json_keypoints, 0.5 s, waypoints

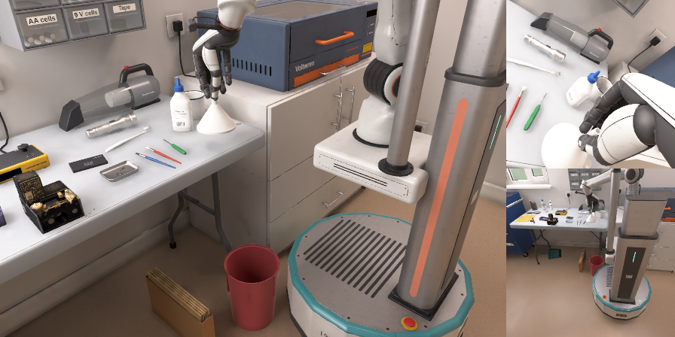R 406 372 911, -3 0 -100, 96 -27 -3, 4, tips 22 53 176, 30 75 177, 5 82 178, -17 74 173, -39 77 155. Camera -401 1075 1279, 59 -63 -50, -74 -67 -2
{"arm": {"points": [409.2, 372.5, 1030.5, 394.4, 375.5, 910.9, 417.3, 369.2, 910.3], "thumb": [21.9, 53.2, 175.9], "index": [30.1, 74.8, 177.0], "middle": [5.0, 81.6, 177.8], "ring": [-17.5, 73.6, 172.9], "little": [-39.5, 76.8, 155.0]}}

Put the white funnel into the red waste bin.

{"arm": {"points": [301.8, 363.9, 1000.2, 282.7, 365.8, 881.3, 301.9, 360.5, 879.8], "thumb": [21.9, 65.7, 172.4], "index": [29.0, 69.4, 175.6], "middle": [6.4, 74.4, 174.8], "ring": [-17.5, 74.3, 172.9], "little": [-39.3, 77.0, 155.0]}}
